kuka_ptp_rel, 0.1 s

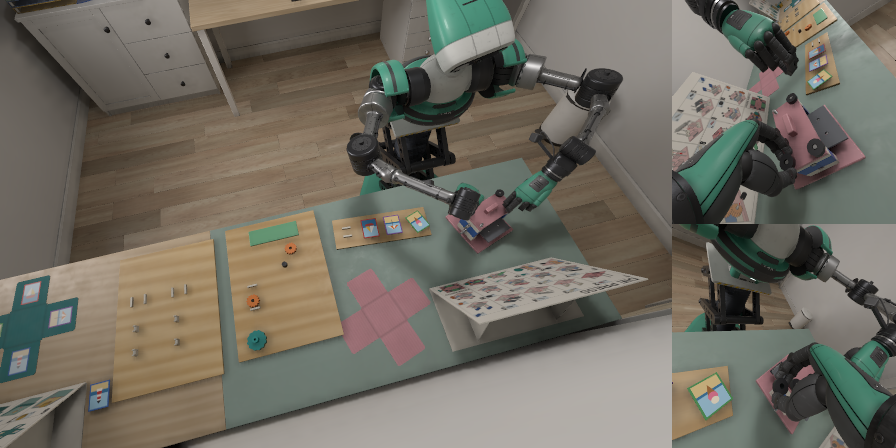R joints 108 35 -76 70 127 -107 -84, 517 -134 154, 0 0 -100, -66 75 0, 17, tips 15 30 124, 24 62 125, 6 63 125, -11 43 56, -22 42 51. L joints 115 44 -91 97 109 -62 -17, 541 64 122, 0 2 -100, -38 93 1, 18, tips 17 -31 124, 24 -63 125, 7 -63 125, -10 -43 56, -22 -42 51. Torso joints 173. Base. Camera 887 -566 1021, -43 8 -90, 25 97 -4

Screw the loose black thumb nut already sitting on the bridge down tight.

R: GRIP(1.8)
L: PTP_REL {A1 -2.04, A2 -3.54, A3 2.49, A4 -6.18, A5 3.96, A6 -7.10, A7 -12.92}
L: GRIP(3.0)
